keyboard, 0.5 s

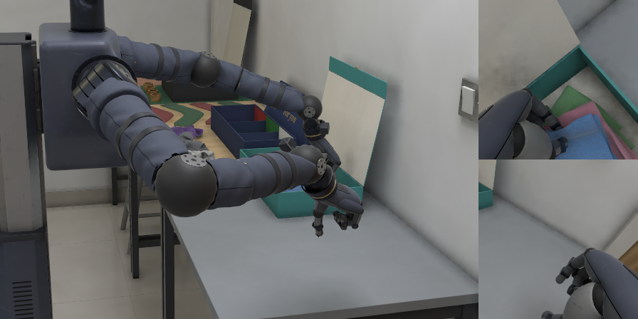R 205 594 1394, -7 95 30, 90 -7 43, 27, tips 15 18 124, 15 76 125, 7 44 74, -10 40 66, -21 39 60. L 241 703 1964, -32 94 -9, -91 -33 -24, 0, tips 13 -39 123, 17 -53 124, 7 -45 63, -10 -43 56, -22 -42 51. Base. Camera 1556, 1 31 95, 100 -2 0

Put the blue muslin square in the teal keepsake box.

R> x1 L> d4 r3 w1 i2 l3 thumb -1 17 4 index -2 -17 3 middle 0 0 4 ring 0 4 4 little 1 2 2
